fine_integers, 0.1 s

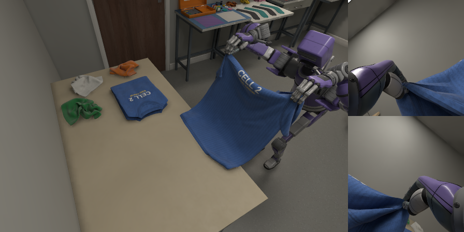R 612 -178 1181, 71 1 -70, 70 0 71, 0, tips 15 46 121, 19 58 125, 5 59 126, -13 53 122. L 613 208 1183, 71 0 -70, -70 0 -71, 0, tips 14 -46 121, 16 -61 126, 3 -57 124, -13 -53 122. Base. Camera 1316 492 1697, -34 -59 -73, -88 48 2
61223,-17819,118126,17605,17588,7389,0,1534,4620,12072,1922,5838,12506,458,5863,12588,-1272,5272,12189,61317,20850,118269,-17576,17587,-7350,0,1432,-4637,12092,1605,-6057,12554,305,-5690,12429,-1282,-5285,12175,0,0,0

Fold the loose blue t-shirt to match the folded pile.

61323,-17859,118081,17611,17593,7382,0,1965,7186,10641,1971,3701,11512,489,4597,11958,-1272,5264,12189,61417,20813,118243,-17583,17605,-7334,0,1945,-7332,10506,2016,-3609,11520,420,-4851,12004,-1283,-5367,12175,58,-8,0
